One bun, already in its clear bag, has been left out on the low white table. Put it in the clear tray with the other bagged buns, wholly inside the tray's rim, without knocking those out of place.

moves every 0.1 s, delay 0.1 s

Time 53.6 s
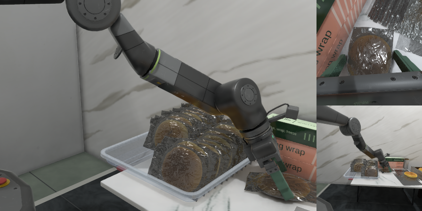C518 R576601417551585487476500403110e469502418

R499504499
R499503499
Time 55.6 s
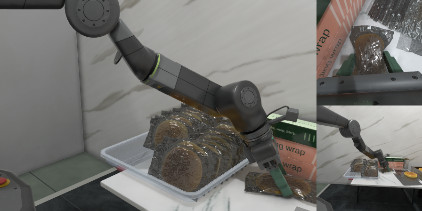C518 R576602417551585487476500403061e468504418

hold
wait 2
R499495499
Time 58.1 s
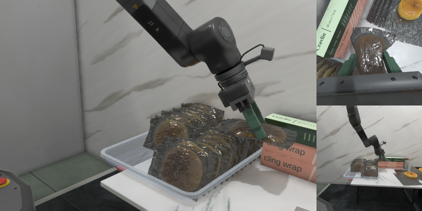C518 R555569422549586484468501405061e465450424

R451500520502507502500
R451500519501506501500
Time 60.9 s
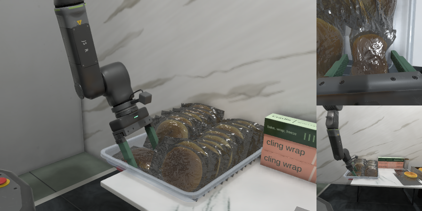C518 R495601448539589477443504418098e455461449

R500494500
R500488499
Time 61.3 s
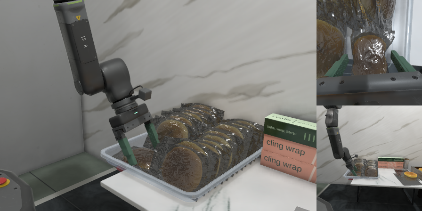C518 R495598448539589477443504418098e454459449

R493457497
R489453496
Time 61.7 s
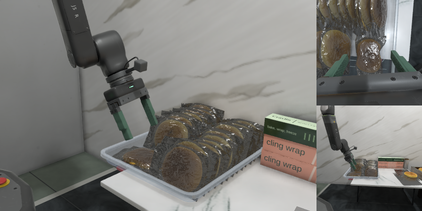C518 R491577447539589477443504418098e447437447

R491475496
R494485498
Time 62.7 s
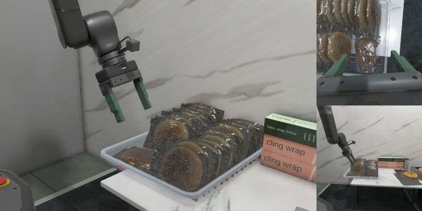C518 R488569446539589477443504418098e444430446

hold
hold
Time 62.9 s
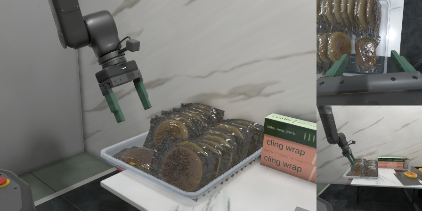C518 R488569446539589477443504418098e444430446

done
